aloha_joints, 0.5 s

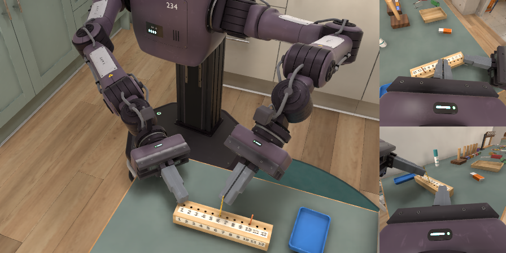R joints 81 -21 -75 38 -14 -6 -109, 654 355 840, 55 82 -17, 83 -56 0, 0. L joints 118 77 -100 84 -53 11 87, 637 442 872, 79 -21 -57, -28 -96 -3, 1. Torso joints 396. Camera 1057 594 1447, -65 -35 -68, -48 88 0
[2.061, 1.343, -1.751, 1.466, -0.922, 0.184, 1.513, 0.01, 1.417, -0.359, -1.311, 0.670, -0.237, -0.099, -1.895, 0.00, 0.396]

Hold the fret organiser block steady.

[2.066, 1.334, -1.746, 1.456, -0.939, 0.186, 1.512, 0.03, 1.417, -0.363, -1.313, 0.659, -0.254, -0.099, -1.892, 0.00, 0.395]
